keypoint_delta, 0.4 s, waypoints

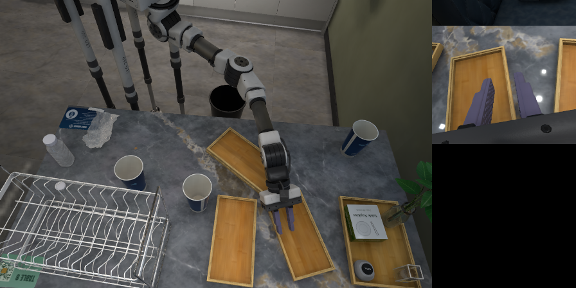R 237 838 248, 21 64 -74, -96 1 -26, 27. Base. Camera 1704, 3 84 54, 100 -4 0

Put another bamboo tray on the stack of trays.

R506595508498499498497499499 B500500500
